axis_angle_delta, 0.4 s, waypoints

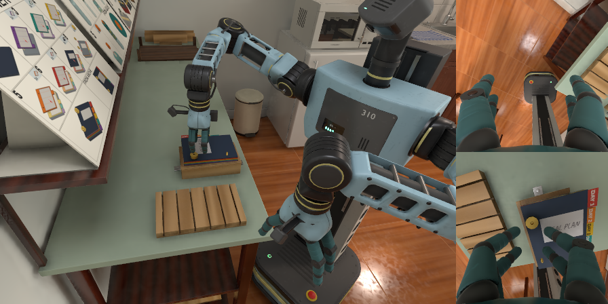R 400 -321 927, 0 0 -100, -69 -72 0, 35, tips 19 -25 131, 19 26 131, -19 25 131, -19 -26 131. L 501 114 982, 0 0 -100, 0 -100 0, 112, tips 19 66 131, 19 -66 131, -19 -66 131, -19 66 131. Base. Camera 817 231 1449, -55 -56 -62, -74 67 6

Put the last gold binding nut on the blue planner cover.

right position: -0.1 0.0 0.1; rotation: -0.49 -0.86 0.13 0.1; gripper: 3.5; thumb: 0.0 0.0 0.0; index: 0.0 0.0 0.0; middle: 0.0 0.0 0.0; ring: 0.0 0.1 0.0
left position: -0.1 0.0 0.1; rotation: -0.20 -0.98 -0.01 0.1
base: -5.1 2.3 -0.8
